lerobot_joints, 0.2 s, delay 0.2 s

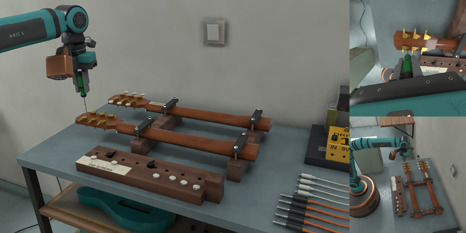R joints 13 9 79 0 92 152, 727 -153 202, 0 0 -100, 25 -97 0, 20. Base. Camera -72 -845 555, 83 37 -42, 39 -92 -4
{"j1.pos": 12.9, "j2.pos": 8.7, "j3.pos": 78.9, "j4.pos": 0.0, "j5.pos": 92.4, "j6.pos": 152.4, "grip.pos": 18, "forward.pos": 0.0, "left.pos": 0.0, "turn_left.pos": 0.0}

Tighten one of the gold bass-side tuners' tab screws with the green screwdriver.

{"j1.pos": 12.9, "j2.pos": 9.2, "j3.pos": 78.0, "j4.pos": -0.1, "j5.pos": 93.0, "j6.pos": 98.9, "grip.pos": 0, "forward.pos": -0.3, "left.pos": -0.1, "turn_left.pos": 0.0}
